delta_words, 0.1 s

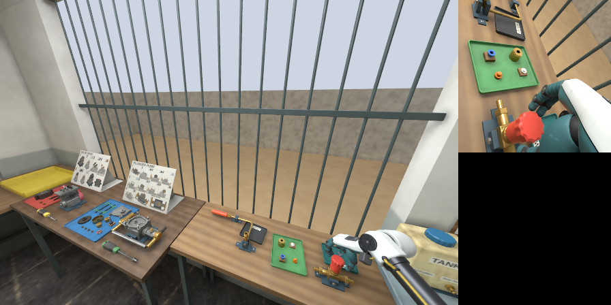R 434 614 421, 1 100 -1, -43 1 90, 49, tips 15 15 125, 24 79 125, 7 79 126, -10 40 64, -22 39 58. Base. Camera 735, 0 35 94, 100 0 0

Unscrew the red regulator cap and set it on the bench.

R left 1 cw 24 open 1t500500500i500500500m500500500r500500500l500500500 B500500500
